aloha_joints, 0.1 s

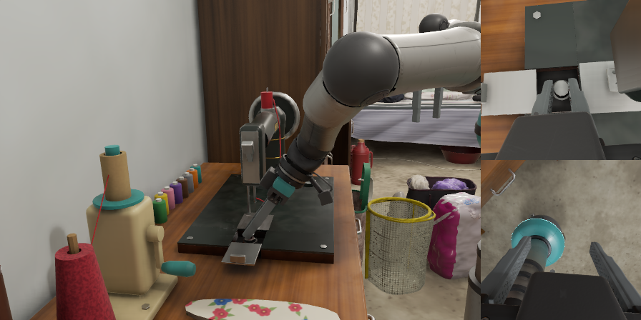R joints 91 49 -76 127 -81 101 -101, 309 -130 201, 0 0 -100, 0 -100 0, 80. L joints 61 96 -97 127 29 -62 102, 303 456 37, 39 42 -82, 72 -69 -1, 20. Torso joints 184. Camera -337 868 396, 82 -51 -27, -54 -84 -4
[1.060, 1.683, -1.685, 2.217, 0.508, -1.087, 1.779, 0.25, 1.580, 0.863, -1.334, 2.219, -1.417, 1.761, -1.769, 1.00, 0.184]

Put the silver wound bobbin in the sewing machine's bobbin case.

[1.055, 1.681, -1.691, 2.211, 0.499, -1.080, 1.786, 0.22, 1.580, 0.863, -1.334, 2.220, -1.417, 1.761, -1.769, 1.00, 0.184]
